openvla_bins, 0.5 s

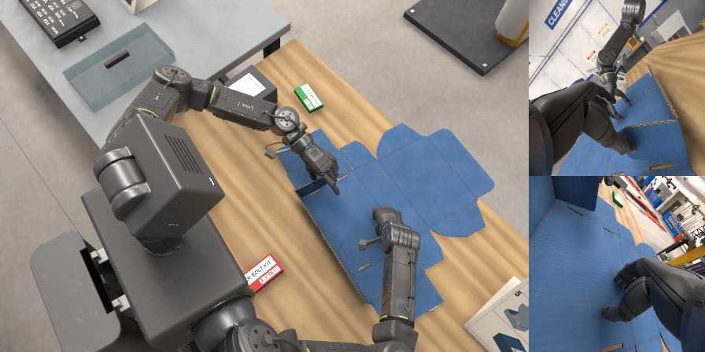R 301 137 1278, 5 44 90, 2 -90 44, 44, tips 12 11 104, 17 70 105, 3 65 105, -10 68 102, -23 70 92. L 161 26 1256, 37 70 61, -58 -34 74, 50, tips 12 4 104, 13 -81 104, 5 -37 62, -8 -34 56, -18 -33 50. Base. Camera 2034, -4 -44 -90

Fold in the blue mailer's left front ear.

128 128 128 128 128 128 140 128 128 128 128 128 128 128 128 128 128 128 128 128 128 128 118 157 114 131 127 128 147 128 126 128 128 128 128 128 128 128 128 128 128 128 128 128 128 128 128
